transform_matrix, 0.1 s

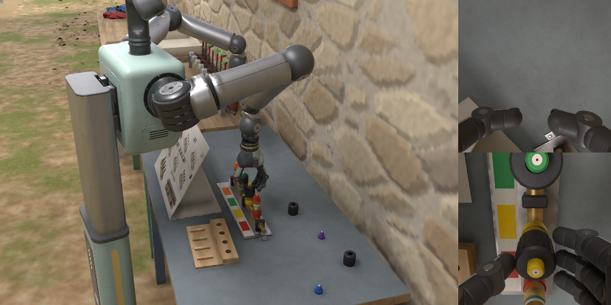R 389 -68 117, 0 -2 -100, 99 -12 0, 34, tips 0 -26 145, 23 25 146, 0 26 147, -23 25 146. L 559 345 198, 1 0 -100, 63 -77 1, 20, tips 0 20 129, 23 -102 129, 0 -18 130, -23 -102 129. Base. Camera -346 -1374 1006, 40 80 -45, 89 -45 0
right matrix: 0.119 0.993 0.003 0.389 0.993 -0.119 -0.015 -0.068 -0.015 0.005 -1.000 0.117; gripper: 0.034; thumb: 0.000 -0.026 0.145; index: 0.023 0.025 0.146; middle: 0.000 0.026 0.147; ring: -0.023 0.025 0.146
left matrix: 0.773 0.634 0.007 0.559 0.634 -0.773 -0.004 0.345 0.003 0.007 -1.000 0.198; gripper: 0.020; thumb: 0.000 0.020 0.129; index: 0.023 -0.102 0.129; middle: 0.000 -0.018 0.130; ring: -0.023 -0.102 0.129
base: 0.000 0.000 0.000

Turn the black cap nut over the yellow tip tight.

right matrix: 0.121 0.993 0.003 0.389 0.992 -0.121 -0.017 -0.068 -0.016 0.005 -1.000 0.117; gripper: 0.019; thumb: 0.000 -0.025 0.145; index: 0.023 0.021 0.147; middle: 0.000 0.025 0.147; ring: -0.023 0.021 0.147
left matrix: 0.773 0.634 0.007 0.559 0.634 -0.773 -0.003 0.345 0.004 0.007 -1.000 0.198; index: 0.023 -0.103 0.129
